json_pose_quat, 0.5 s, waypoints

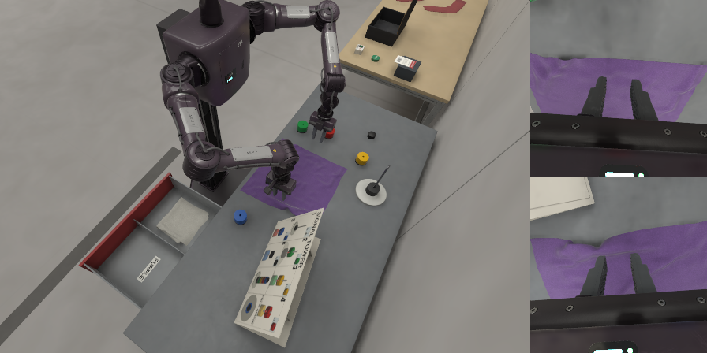R 469 -201 900, 4 -4 -100, -100 1 -4, 30. L 473 159 901, 4 -20 -98, 100 0 4, 30. Base. Camera 683 -728 1937, -25 47 -85, 86 51 3
{"right": {"position": [0.469, -0.201, 0.900], "rotation": [0.002, -0.704, 0.710, -0.029], "gripper": 0.030}, "left": {"position": [0.473, 0.159, 0.901], "rotation": [0.083, 0.706, 0.701, -0.057], "gripper": 0.030}, "base": [0.000, 0.000, 0.000]}

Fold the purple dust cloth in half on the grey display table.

{"right": {"position": [0.467, -0.193, 0.825], "rotation": [-0.035, -0.700, 0.712, -0.034]}, "left": {"position": [0.473, 0.130, 0.826], "rotation": [0.087, 0.706, 0.698, -0.086]}}
